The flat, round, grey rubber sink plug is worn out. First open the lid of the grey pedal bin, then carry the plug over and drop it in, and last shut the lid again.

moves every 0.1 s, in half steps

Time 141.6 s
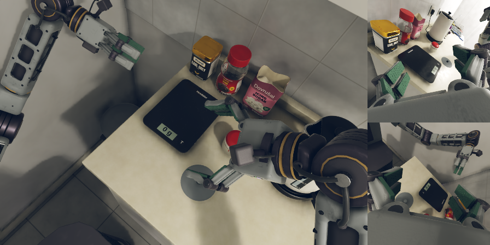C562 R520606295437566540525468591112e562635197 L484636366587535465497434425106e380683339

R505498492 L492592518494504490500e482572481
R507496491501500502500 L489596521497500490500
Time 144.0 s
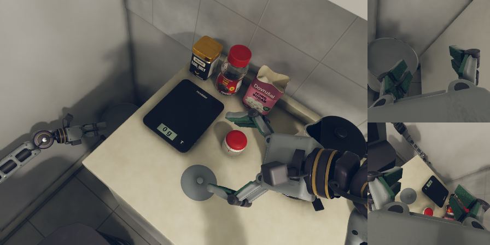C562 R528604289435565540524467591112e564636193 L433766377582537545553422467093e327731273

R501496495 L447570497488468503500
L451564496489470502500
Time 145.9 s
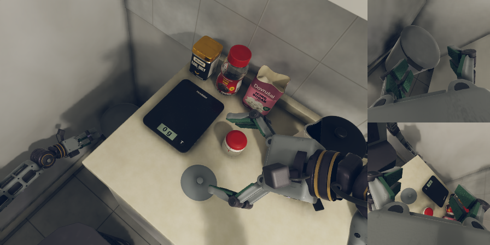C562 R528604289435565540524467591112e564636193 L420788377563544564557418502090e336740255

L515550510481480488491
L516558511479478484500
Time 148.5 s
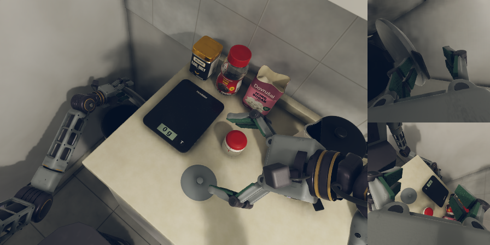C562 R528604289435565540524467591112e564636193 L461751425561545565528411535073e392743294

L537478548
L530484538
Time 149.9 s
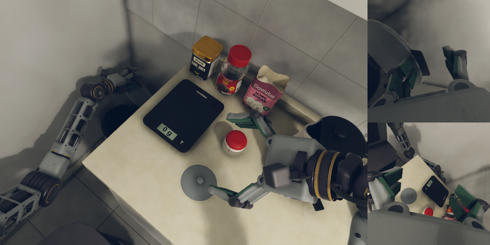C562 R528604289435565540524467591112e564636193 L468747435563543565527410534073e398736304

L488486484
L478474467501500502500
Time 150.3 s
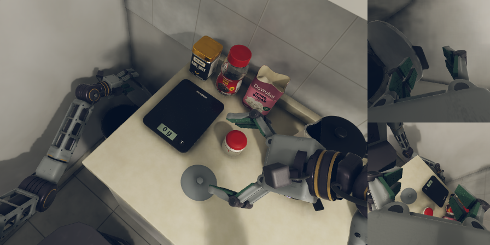C562 R528604289435565540524467591112e564636193 L465743428563544564529410534073e394740300

L487420443507518517500
L501410443508524521500
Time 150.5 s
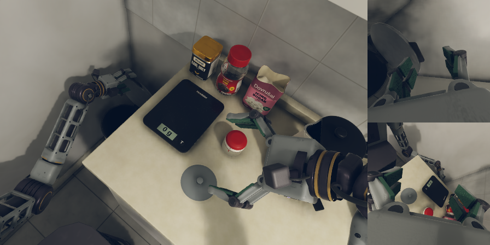C562 R528604288435565540524467591112e564636193 L463737424563546563534411531073e390741299

L508404447507526524500
L508404447508526525497
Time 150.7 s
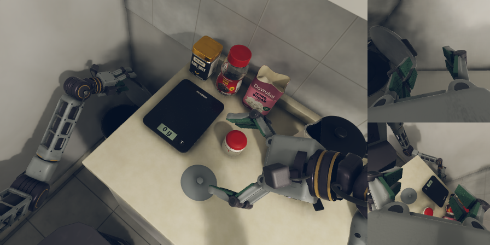C562 R528604289435565540524467591112e564636193 L464724416565550557546414523073e387739302

L508406447510528524497
L510406446509528523500e493466544
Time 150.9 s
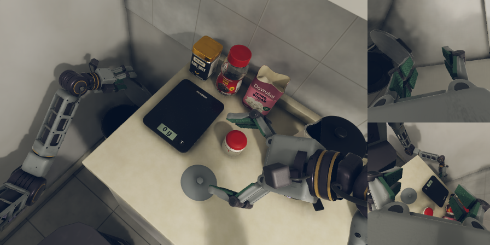C562 R528604289435565540524467591112e564636193 L464715411565554553556419515070e385736306

L513408443509530523500e500464544
L515412442510530522500
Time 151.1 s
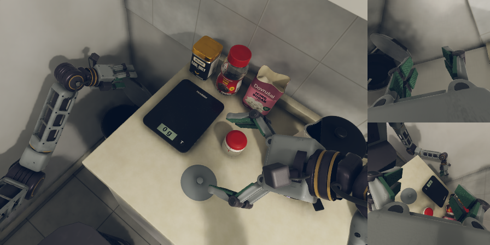C562 R528604289435565540524467591112e564636193 L466705405566558548564423505070e384732310

L516416441510530522500
L520420439510530522500
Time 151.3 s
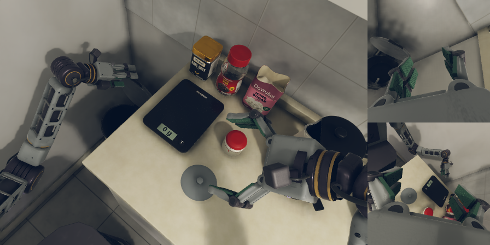C562 R528604289435565540524467591112e564636193 L467699400566561544569427498070e384728315

L522422438510530522500
L522426436509530520497e522454538
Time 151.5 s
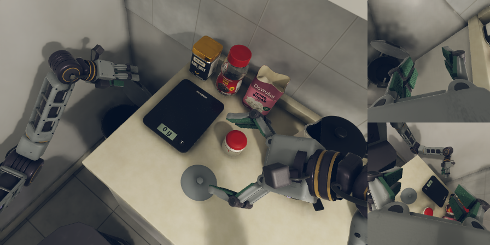C562 R528604289435565540524467591112e564636193 L470688392565566539575435484070e385723320

L528430433509530520500e512448540
L531434431511530519500e496436544
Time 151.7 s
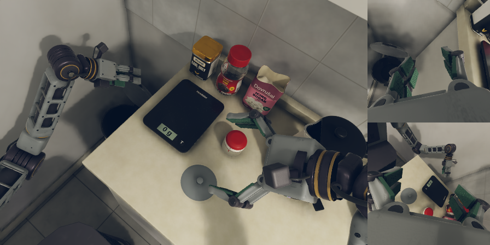C562 R528604289435565540524467591112e564636193 L473681385564569534577442473067e386718324

L531436431511530519500e490428546
L532440428510532517500e493424544
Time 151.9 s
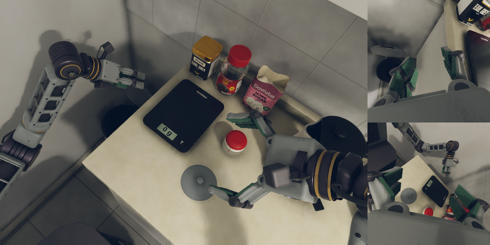C562 R528604289435565540524467591112e564636193 L477674377562572530577449462067e385710329

L534442429510532517500e494418541
L536444428510532517500e495410538
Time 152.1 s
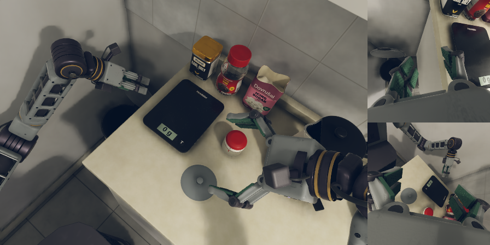C562 R528604289435565540524467591112e564636193 L479670371561575527576454454067e384701333

L537446425509532515500e499406533
L540450423509532515497e508412525
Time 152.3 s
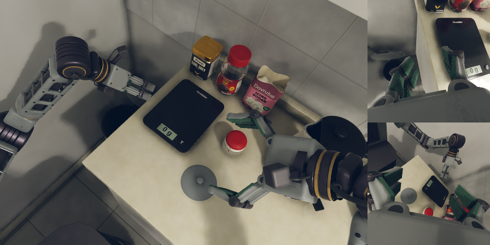C562 R528604289435565540524467591112e564636193 L485663361558578522572464441067e383691337

L544456421509532515497e520418518
L548462416510532513500e537430511
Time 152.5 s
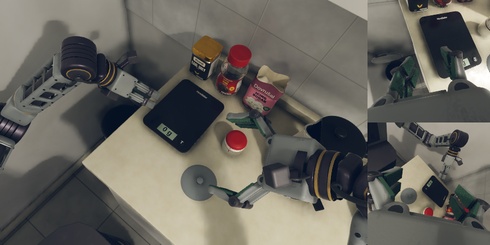C562 R528604289435565540524467591112e564636193 L489659353555581518567470431064e385681339

L553470413510532513500e541438506
L556476411512532512500e556450500
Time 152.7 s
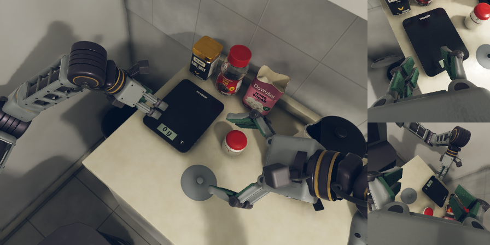C562 R528604289435565540524467591112e564636193 L495656343553583515559477423064e390674340

L560482409511532510500e558456496
L560492409510532508500e553454494
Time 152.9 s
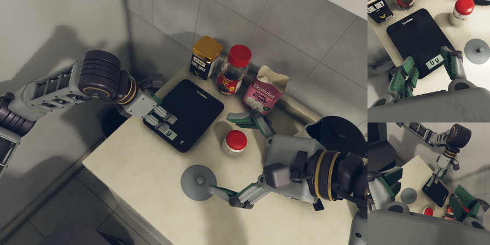C562 R529604288435565540524467591112e564636192 L502654333551585513550483415064e397669340

L559498412510530508500
L560500413510528506500
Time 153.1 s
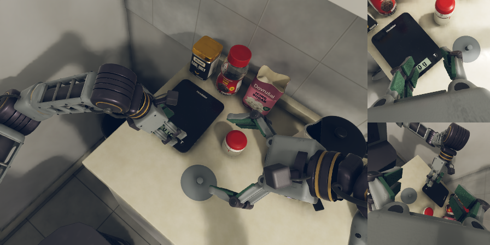C562 R529604288435565540524467591112e564636193 L509654324549586510540488409064e403665338

L562504412510528506500
L560504413510528506500
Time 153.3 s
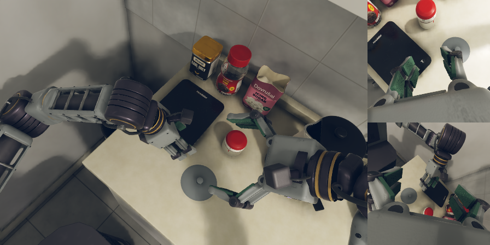C562 R529604288435565540524467591112e564636193 L516655314548587509531493405064e411663336

L555504421509524507500
L547504430508522505497
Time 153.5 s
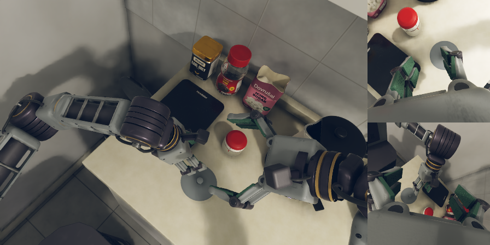C562 R529604288435565540524467591112e564636193 L522655305546588507522497402064e419660333

L536502446505518501497
L523500463503512501500
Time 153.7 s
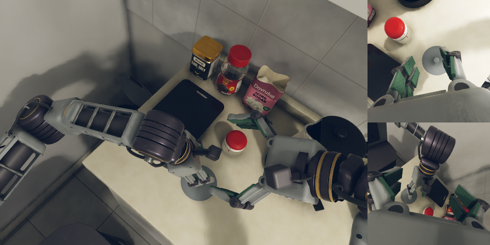C562 R529604288435565540524467591112e564636193 L527656299545589506514499401061e424659330

L509498483
L501498495
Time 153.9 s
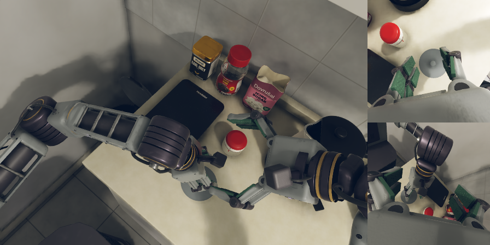C562 R529604288435565540524467591112e564636193 L528656296545589505512500401061e425658329

hold
hold
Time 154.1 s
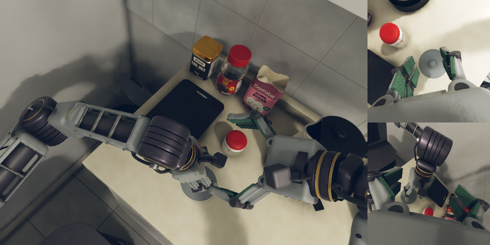C562 R529604288435565540524467591112e564636193 L529656296545589505512500401061e425658329

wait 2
L496496500
L494496501
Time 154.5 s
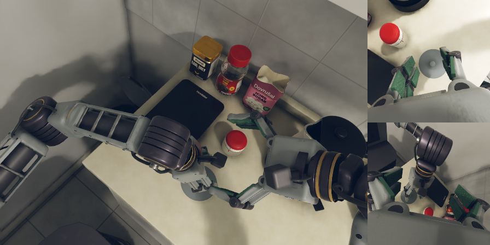C562 R529604288435565540524467591112e564636193 L528656296545589505512500401061e425658330

hold
hold
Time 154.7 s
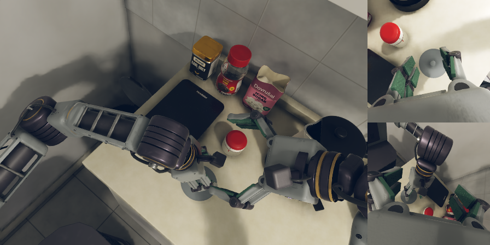C562 R529604288435565540524467591112e564636193 L528656296545589505512500401061e425659330

hold
L504516500501502502487
L512536500501502502477
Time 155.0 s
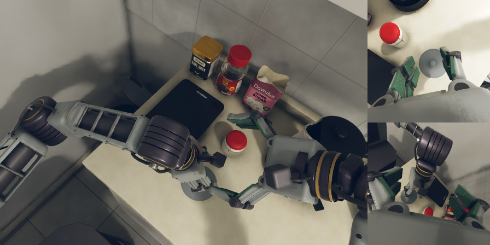C562 R529604288435565540524467591112e564636193 L529658296545589505512500401061e425659330

L513544499501502502500
L510538497501502502483
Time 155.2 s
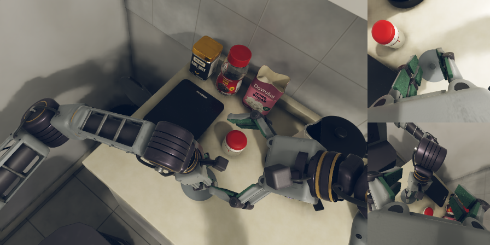C562 R529604288435565540524467591112e564636193 L531663296544590505511500401038e426661330

L503532498
L500526500
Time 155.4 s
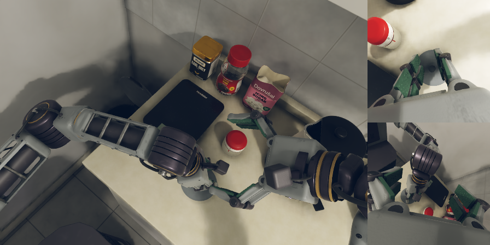C562 R529604288435565540524467591112e564636193 L531667296544590505511501401036e426663330

L497512499
L497502499
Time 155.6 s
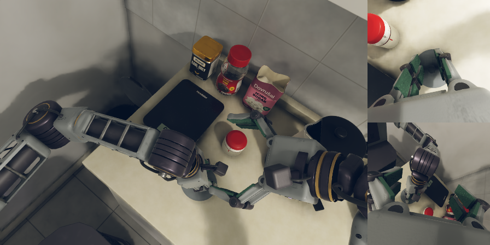C562 R529604288435565540524467591112e564636193 L532669296544590505511501401036e425664330

hold
L497498499500500500471
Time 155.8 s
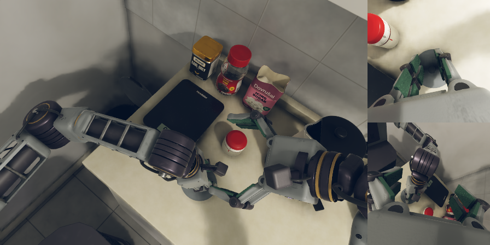C562 R529604288435565540524467591112e564636193 L532669296544590505511501401036e425664330

hold
hold
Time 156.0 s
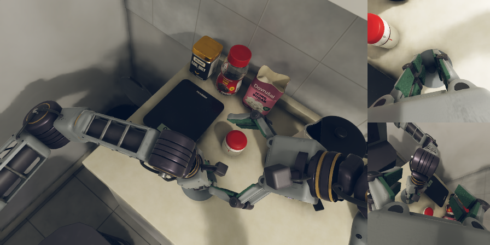C562 R529604288435565540524467591112e564636193 L532669296544590505511501401019e425664330

hold
hold
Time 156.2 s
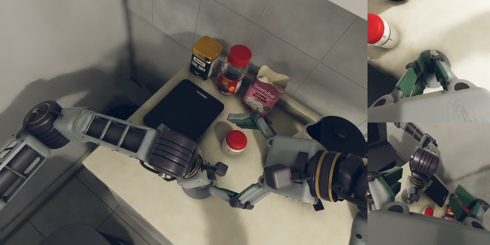C562 R529604288435565540524467591112e564636193 L532669296544590505511501401016e425664330

hold
L497494499
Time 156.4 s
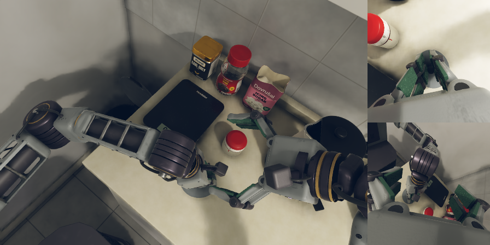C562 R529604288435565540524467591112e564636193 L532669296544590505511501401014e425664330

L496480500
L496462500
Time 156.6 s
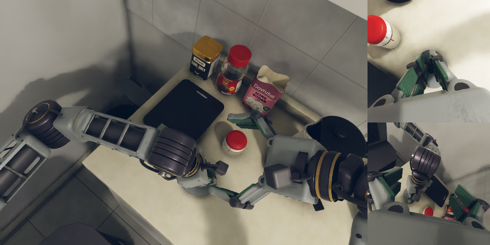C562 R529604288435565540524467591112e564636193 L531667296544590505511501401013e425664330

L497450499
L499444498
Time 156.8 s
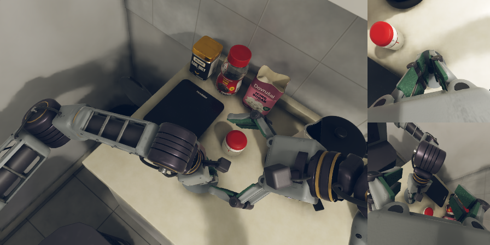C562 R529604288435565540524467591112e564636193 L532661296544590505511501401012e426661329

L497452499
L496462500
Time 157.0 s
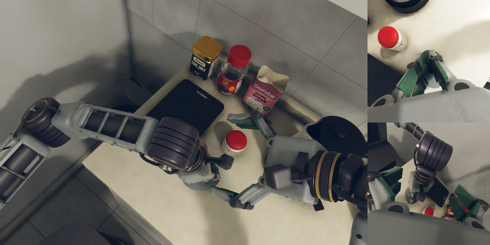C562 R529604288435565540524467591112e564636193 L531657296543590505511501401012e428657328

L497478499
hold
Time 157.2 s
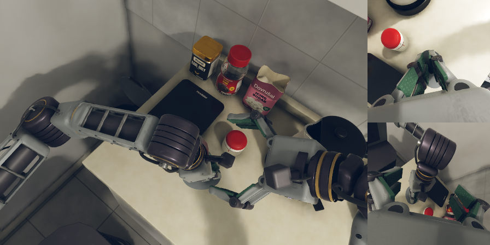C562 R529604288435565540524467591112e564636193 L531655296544590505511501401012e428656328

L497498499
hold
L495496503
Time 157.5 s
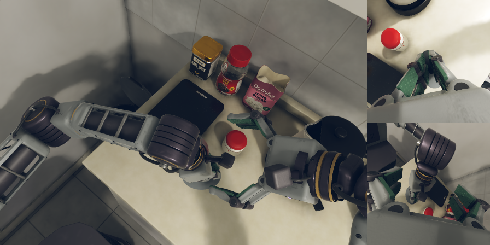C562 R529604288435565540524467591112e564636193 L532655296544590505511501401011e428656328

L485492518e496512505
L476488538500502500500e478510513
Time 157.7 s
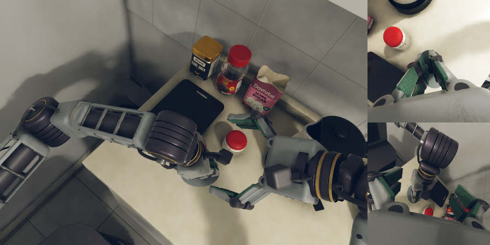C562 R529604288435565540524467591112e564636192 L530654299544590505510501401011e427657328

L465484558502506499500e461504521
L455482573502506499500e451508524
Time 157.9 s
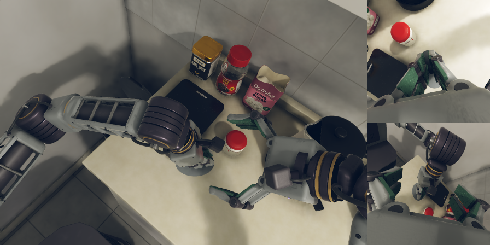C562 R529604288435565540524467591112e564636193 L526653306544590505508501400011e423657331

L448476582502508499500e451508524
L444476586503508498500
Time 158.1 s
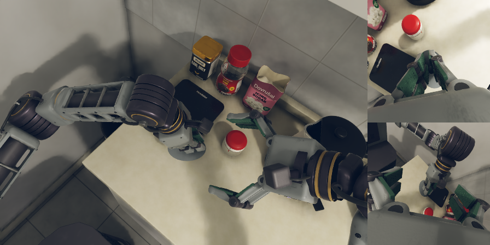C562 R529604288435565540524467591112e564636193 L520650316545589504505502400011e417658333

L445476588503508498500
L445478591504508500500e432484519
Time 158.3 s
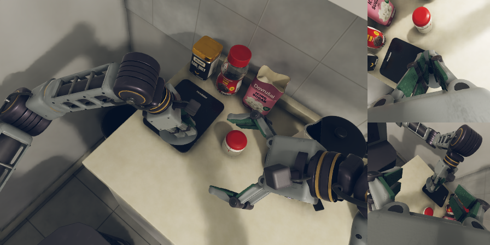C562 R529604288435565540524467591112e564636192 L515649326546589503501503400011e411659336

L445476591503508498500e437478516
L444472589503508498500
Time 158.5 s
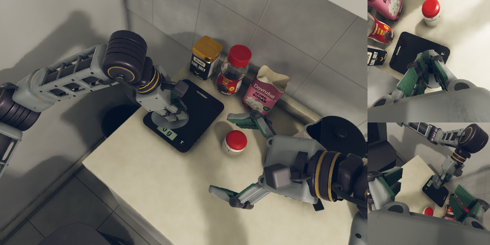C562 R529604288435565540524467591112e564636192 L509646336547588503498504400011e403656338

L445476588502508499500
L447480587502506499500
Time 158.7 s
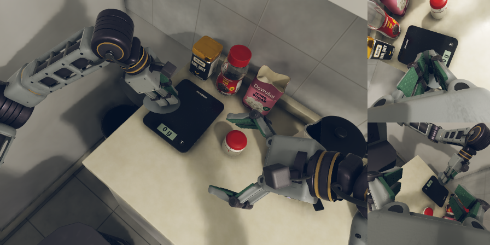C562 R528604288435565540524467591112e564636192 L503644346547588502495505400011e398656339

L447488592504506500500
L447498592
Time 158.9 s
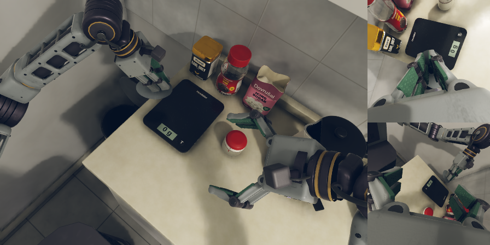C562 R529604288435565540524467591112e564636192 L497643356547588502493506400011e394656339

L449514591503502501500
L453530586
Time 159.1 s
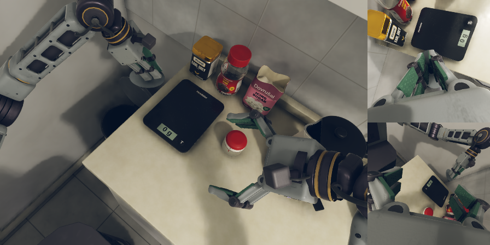C562 R528604288435565540524467591112e564636192 L492646367547588502492507401011e390656340

L457548581502498503500
L465562574500494504500
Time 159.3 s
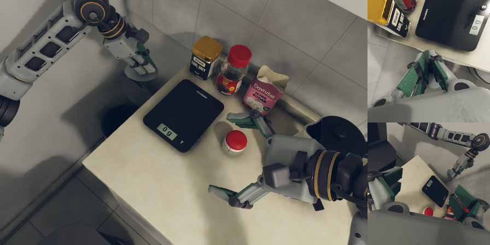C562 R528604289435565540524467591112e564636192 L487652376546589503493507400011e387659340

L472576563500494504500
L476584554499492505500
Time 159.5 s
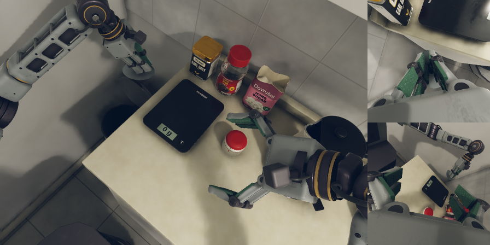C562 R528604289435565540524467591112e564636192 L485658381545589503495506400011e384662341

L481590546500490507500
L483592542500490507500
